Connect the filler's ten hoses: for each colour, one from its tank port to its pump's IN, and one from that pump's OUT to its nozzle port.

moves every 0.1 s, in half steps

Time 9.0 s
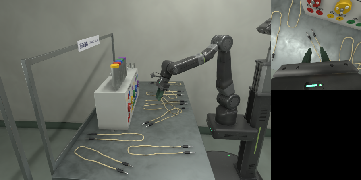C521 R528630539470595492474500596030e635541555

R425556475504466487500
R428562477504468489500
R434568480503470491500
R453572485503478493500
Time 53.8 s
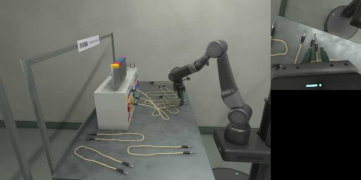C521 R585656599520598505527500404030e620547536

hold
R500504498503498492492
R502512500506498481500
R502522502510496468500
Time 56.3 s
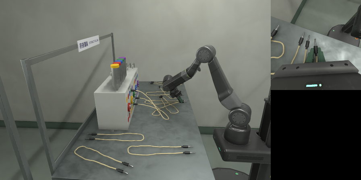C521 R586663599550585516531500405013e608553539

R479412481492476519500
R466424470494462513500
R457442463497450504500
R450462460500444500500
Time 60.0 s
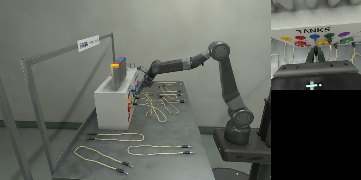C521 R496619548443581508513500599013e613546514

R482498502
R478496503
R472498504500502502500
R470498504501502506500
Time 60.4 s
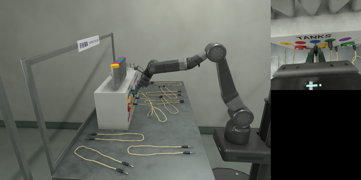C521 R490619549443582508513500599013e608548515

R466498505501500508500
R461498507
R455498508
R465498507501502510500
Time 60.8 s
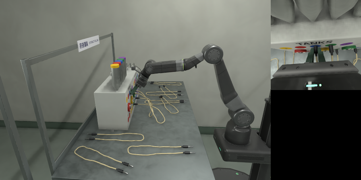C521 R486619550443582507513500599013e604550516

R469496506502502516500
R469496506504500512500
R473496506503500506500
R490498503501500504500
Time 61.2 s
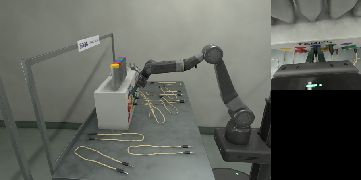C521 R486619550443582508514500599013e604550515

R508498501500500502500
R512498500
hold
hold
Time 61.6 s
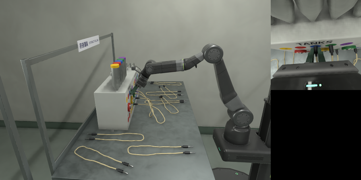C521 R486619550442581508513500599013e606549515

hold
R510498499500500498517
hold
hold
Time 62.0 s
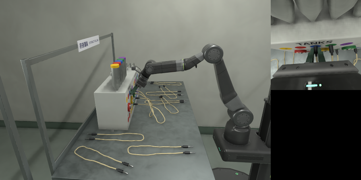C521 R486619550442581508513500599014e606549515

hold
R506496499
R512492498
R526484498
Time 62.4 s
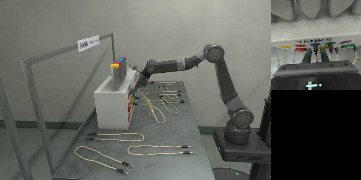C521 R489618549443582508513500599030e607548515

R552474499500502498500
R575468506499506496500
R590476526499516494500
R594494550499526492500
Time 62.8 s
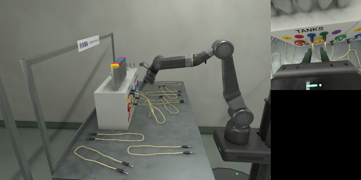C521 R501613551444583510517500599030e620543514

R585510565497534490500
R577520574497536490500
R569526579497538490500
R566528582497538490500
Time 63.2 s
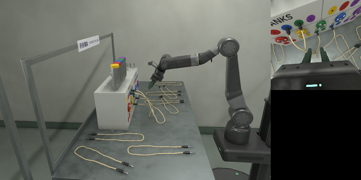C521 R521617568456587522545501589030e626541516

R562530583495538491500
R560532583495538491500
R554532586495540491500
R548532586493540491500
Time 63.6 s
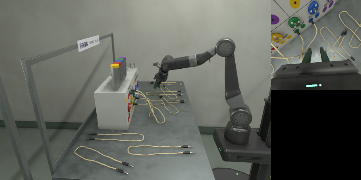C521 R534624587469591529569500572030e624542521

R542532589491540491500
R537532592491542493500
R531532593491542495500
R527532593491540495500
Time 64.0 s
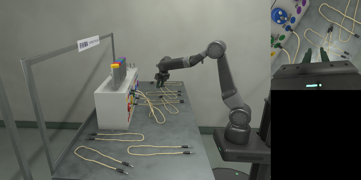C521 R542632608484594529588501547030e616547532

R523534594491540495500
R519536592491540495500
R518542588490540497500
R517548584490538499500
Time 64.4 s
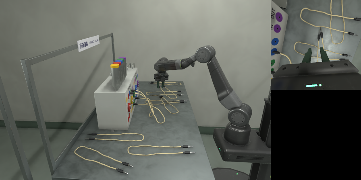C521 R546641629495597524598500517030e606557547

R515558567494530499500
R510564543496520499500
R505550520
R503532504
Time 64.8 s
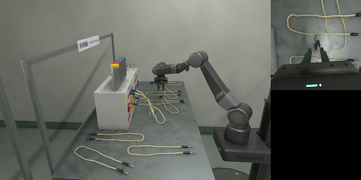C521 R548654640500598520600500501030e600566558

R502514498
R502504498
R502498498
hold
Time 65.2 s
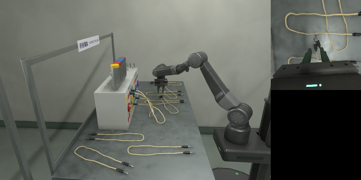C521 R548656640500598521600500501030e600567558

R502496498500502500500
hold
R499502496506498501492
R501506490514496500500
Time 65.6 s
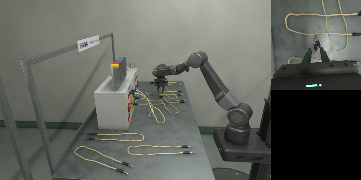C521 R548656640500598522600500501030e600566557

R502512482524494501500
R500522474538492501500
R500530470545492502500
R500536470541490503500
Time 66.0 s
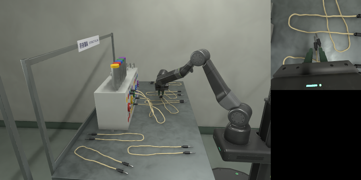C521 R548661635498589546600499506022e601561549

R499538476527492504500
R498534486512496502500
R503522496
R514508500
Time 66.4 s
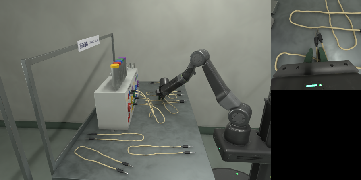C521 R547669632495582557600499510022e600562548

R513498508
R500496518
R493498525
R496498529
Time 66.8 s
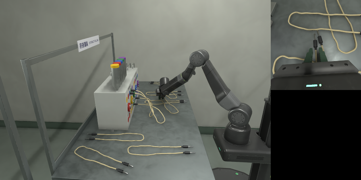C521 R548669635495582557600500510022e599563551

R500496526
R501498520
R500498512
hold
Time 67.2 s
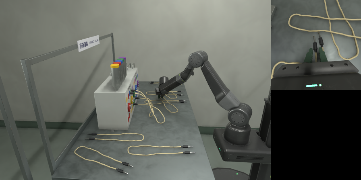C521 R548669640495582557600500510022e599565553

hold
hold
hold
R502498500500500502478
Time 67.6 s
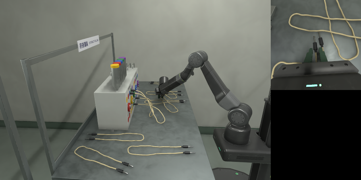C521 R548669640495582557600500510022e599565553

hold
hold
hold
hold
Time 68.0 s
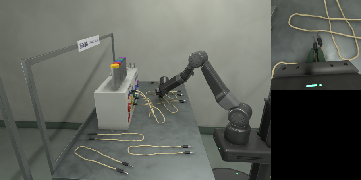C521 R548669641494582557600500510012e599565553

hold
hold
hold
R500484498
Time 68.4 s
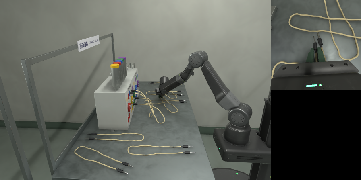C521 R548669641494582557600500510012e599565553

R500466498
R501438494500498500500
R500418486500494498500
R495412460500482500500
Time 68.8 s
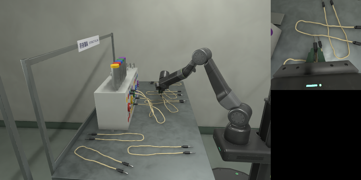C521 R547654639492582557599500514012e603560549

R489420435500470500500
R489442417500462500500
R485466407500456500500
R483480403500454500500
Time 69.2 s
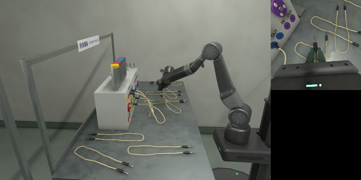C521 R544643620475582552590500543013e614549536

R481486402500454500500
R477490402498454500500
R475494403498454500500
R469500403500454500500
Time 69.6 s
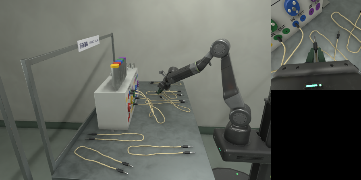C521 R538642598458582540569500572013e621544526

R465504406500454500500
R461506408498454498500
R457510409498454498500
R450514412500454500500
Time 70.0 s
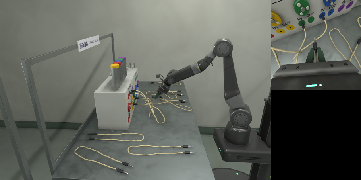C521 R529644578448582523540500592013e623543521

R442520417500458500500
R428530429498462500500
R416538445498468500500
R415542471498482500500
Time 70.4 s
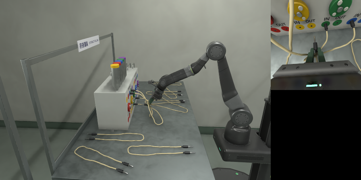C521 R515650565444582510517500599013e612547521

R422542492500492500500
R444530504
R466518505
R486506502
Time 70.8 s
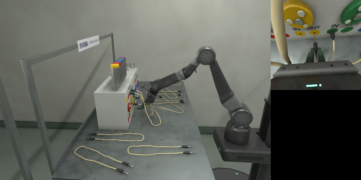C521 R501657565444582508513500599013e600553524

hold
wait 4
R500500500
hold
hold
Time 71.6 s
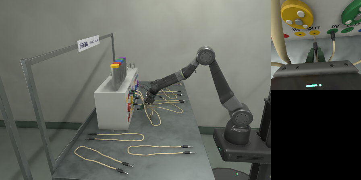C521 R501657565443582508513500599013e600554524

R502498500
hold
R500496500
R496492501
R494488499
R494488499
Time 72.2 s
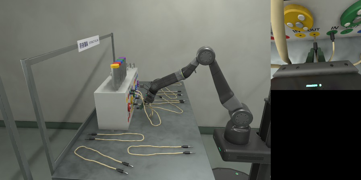C521 R500656565443582508513500599013e600554524

R496490501
R498494500
hold
hold
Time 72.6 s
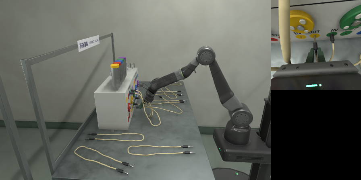C521 R499655565443582508513500599013e600554524

R500502500501500506500
R496506501501500508500
R492506501501502506500
R488506502
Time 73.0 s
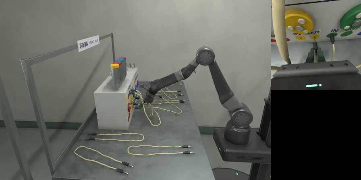C521 R498656565440580508514500599013e599554524

R488502502
R488500502
R490498501500500502500
hold
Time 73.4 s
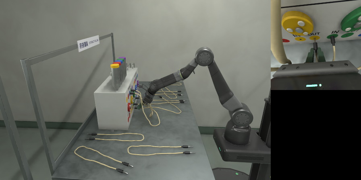C521 R497656565440580508513500599013e598555524

hold
R492498501503500504500
R488498502503500506500
R486498502501500508500
R484498502
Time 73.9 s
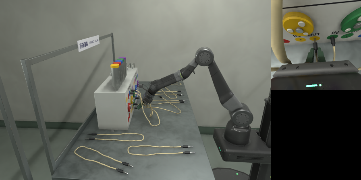C521 R496656566438578508513500599013e597555525

R486500502
R488500502
hold
hold
R480500503501500506500
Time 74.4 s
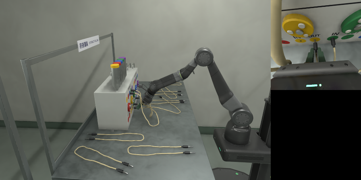C521 R495656566438578508513500599013e597556525

R470500504501500508500
R463500507503500508500
R457500508
R451500509503502504500
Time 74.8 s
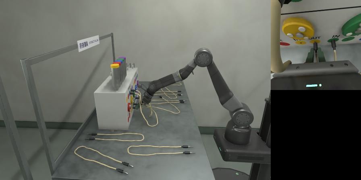C521 R492656566437577508513500599013e595557525

R457500508
R459500508501502510500
R459500508502500516500
R463500507503500510500
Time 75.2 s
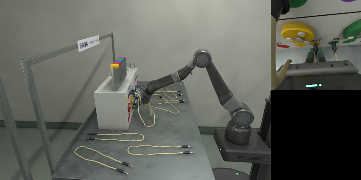C521 R491656566437577508513501599014e594558526

R471500508503502504500
R490500503502502502500
R508500501500502500500
R512500500
